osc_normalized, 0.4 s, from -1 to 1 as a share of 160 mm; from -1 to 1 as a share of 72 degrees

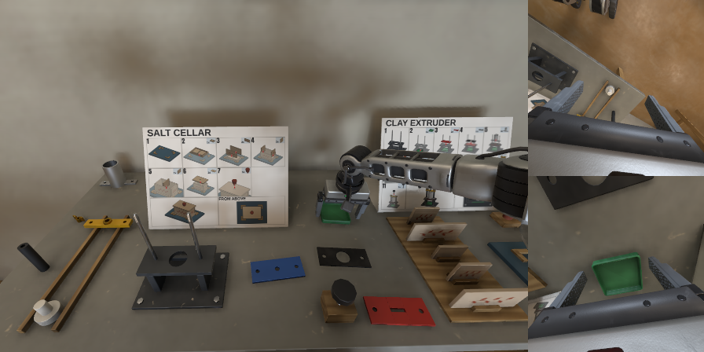R 484 -441 35, 12 -6 -99, 46 89 0, 110. L 381 299 280, 0 0 -100, 0 100 0, 110. Base. Head -24 36. Camera 120 -35 533, 74 -33 -58, -40 -92 0

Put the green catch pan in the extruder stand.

[0.004, 0.003, -0.111, 0.000, 0.000, 0.000, -1.00, 0.000, 0.000, 0.000, 0.000, 0.000, 0.000, -1.00, 0.000, 0.000, 0.000, 0.000, 0.000]
